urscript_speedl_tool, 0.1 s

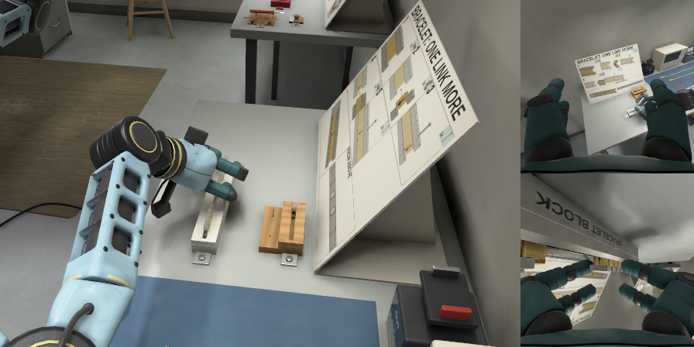R -40 487 652, 56 59 59, -73 0 69, 30, tips 19 -23 109, 19 23 109, -19 23 109, -19 -23 109. L -172 134 838, 89 30 -36, -41 15 -90, 112, tips 19 66 131, 19 -66 131, -19 -66 131, -19 66 131. Base. Camera 527, 2 60 80, 100 -3 0

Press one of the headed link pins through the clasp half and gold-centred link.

speedl(in_tool([-0.010, 0.000, -0.006, 0.13, 0.00, 0.10]), a=5) # right
rq_move(183) # right
set_thumb([0.000, 0.000, 0.000]) # right
set_index([0.000, 0.000, 0.000]) # right
set_middle([0.000, 0.000, 0.000]) # right
set_ring([0.000, 0.000, 0.000]) # right
speedl(in_tool([0.000, 0.000, 0.000, 0.00, 0.00, 0.00]), a=5) # left
rq_move(0) # left
set_thumb([0.000, 0.000, 0.000]) # left
set_index([0.000, 0.000, 0.000]) # left
set_middle([0.000, 0.000, 0.000]) # left
set_ring([0.000, 0.000, 0.000]) # left
set_base([0.000, 0.000, 0.00])
